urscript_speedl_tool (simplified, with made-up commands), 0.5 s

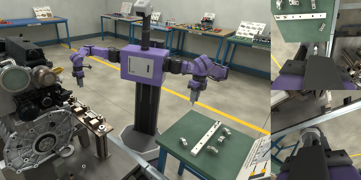R -400 647 1209, 0 100 0, -60 0 80, 30. L 342 521 838, 0 100 0, -83 -1 -55, 15. Base. Camera 823, 2 49 87, 100 -3 0

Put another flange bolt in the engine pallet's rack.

right: speedl(in_tool([-0.001, 0.002, 0.001, 0.00, 0.00, 0.00]), a=5)
right: rq_move(175)
left: speedl(in_tool([0.000, 0.004, 0.000, 0.00, 0.00, 0.00]), a=5)
left: rq_move(254)
set_base([0.018, -0.001, -0.343])
